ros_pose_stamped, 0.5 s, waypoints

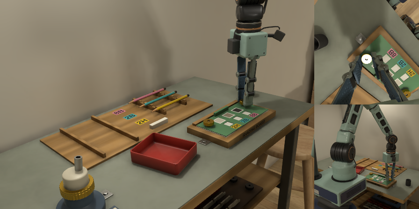R 379 -94 52, 0 1 -100, -86 51 0, 26. Base. Camera -62 663 396, 67 -63 -39, -70 -71 -6
pose: {position: {x: 0.3792, y: -0.0942, z: 0.0518}, orientation: {x: -0.495, y: 0.869, z: 0.003, w: 0.001}}
gripper: {position: 0.0258}
base: {forward: 0.0000, left: 0.0000, turn_left: 0.000}

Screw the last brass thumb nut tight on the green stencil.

pose: {position: {x: 0.3794, y: -0.0943, z: 0.0532}, orientation: {x: 0.015, y: 1.000, z: 0.001, w: -0.002}}
gripper: {position: 0.0137}
base: {forward: -0.0001, left: -0.0001, turn_left: 0.000}
